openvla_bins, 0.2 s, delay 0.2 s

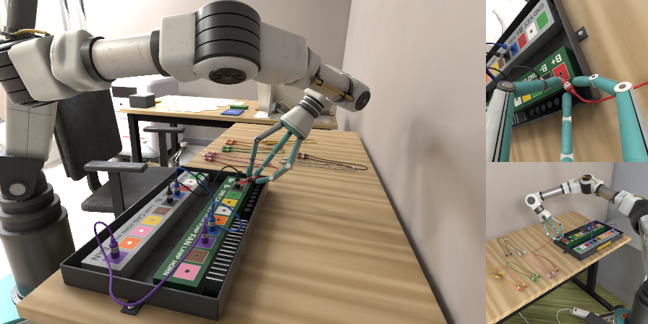R 31 35 736, -62 78 11, 73 52 44, 21, tips 0 -17 200, 15 9 200, -15 8 200. Base. Camera 346, 2 -93 -36

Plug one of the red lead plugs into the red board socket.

128 128 128 128 128 128 0 128 129 127 126 127 127 130 128 126 128 128 128
